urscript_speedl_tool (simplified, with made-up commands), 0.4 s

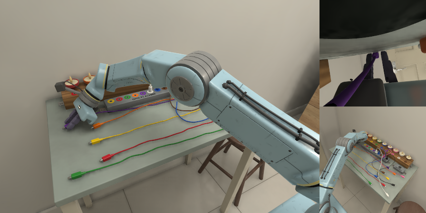R -288 438 496, -65 64 -41, 53 0 -85, 18. Base. Camera 1244, 1 60 80, 100 -2 0

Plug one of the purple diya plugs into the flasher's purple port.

speedl(in_tool([0.001, 0.000, 0.001, 0.00, 0.00, 0.00]), a=5)
rq_move(255)
set_base([0.000, 0.000, 0.000])
